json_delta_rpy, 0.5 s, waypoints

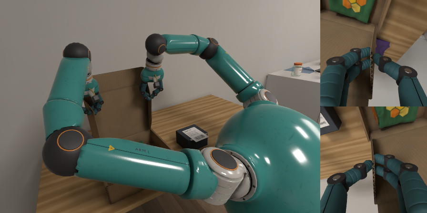R 476 17 1102, 38 -17 -91, 57 82 9, 0, tips 0 -9 144, 12 7 146, -12 6 146. L 586 240 1099, 37 -17 -91, 23 97 -9, 0, tips 0 6 145, 12 -10 146, -12 -9 146. Base. Camera -27 561 1362, 59 -71 -39, -79 -61 -9

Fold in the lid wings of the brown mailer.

{"right": {"position": {"x": -2.3, "y": -1.9, "z": -1.0}, "rotation": {"roll": -0.8, "pitch": 1.1, "yaw": 1.8}, "thumb": {"thumb_x": 0.0, "thumb_y": 10.2, "thumb_z": -4.9}, "index": {"index_x": 0.0, "index_y": -5.8, "index_z": -2.1}, "middle": {"middle_x": 0.0, "middle_y": -10.6, "middle_z": -5.4}}, "left": {"position": {"x": -0.3, "y": 2.5, "z": 0.5}, "rotation": {"roll": 1.1, "pitch": 0.0, "yaw": -2.2}, "thumb": {"thumb_x": 0.0, "thumb_y": -12.0, "thumb_z": -5.9}, "index": {"index_x": 0.0, "index_y": 6.9, "index_z": -2.9}, "middle": {"middle_x": 0.0, "middle_y": 8.6, "middle_z": -3.8}}, "base": {"forward": 0.0, "left": -0.1, "turn_left": 0.0}}
